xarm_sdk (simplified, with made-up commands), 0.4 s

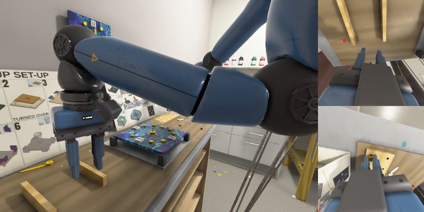R 586 -447 903, 0 0 -100, -92 -39 0, 13. L 398 303 948, 0 0 -100, -32 -95 0, 34. Base. Camera 141 466 1136, 49 -85 -21, -86 -51 5
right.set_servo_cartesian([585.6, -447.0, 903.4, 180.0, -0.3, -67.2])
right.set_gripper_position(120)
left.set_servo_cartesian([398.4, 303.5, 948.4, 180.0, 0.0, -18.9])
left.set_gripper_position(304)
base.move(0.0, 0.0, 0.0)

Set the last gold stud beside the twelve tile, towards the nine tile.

right.set_servo_cartesian([575.9, -391.4, 929.2, 180.1, 0.1, -62.2])
right.set_gripper_position(2)
left.set_servo_cartesian([398.3, 303.6, 948.4, 180.0, 0.0, -18.9])
base.move(-0.1, 0.0, 0.0)
